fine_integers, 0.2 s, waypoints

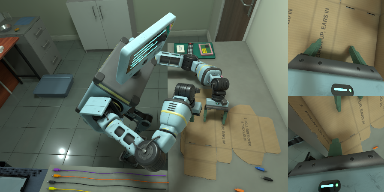R 496 -104 117, 24 1 -97, 96 -13 24, 0. L 615 -14 18, 7 -58 -81, -99 -11 0, 90. Base. Camera 503 -645 927, -28 59 -76, 94 33 -9
49634,-10380,11684,22322,19611,2838,0,61483,-1410,1815,19762,-17679,6425,8995,0,0,0

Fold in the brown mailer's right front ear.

48463,-12635,11591,25002,16637,2689,126,61516,-1441,-53,19962,-17805,6239,9036,-8,0,0
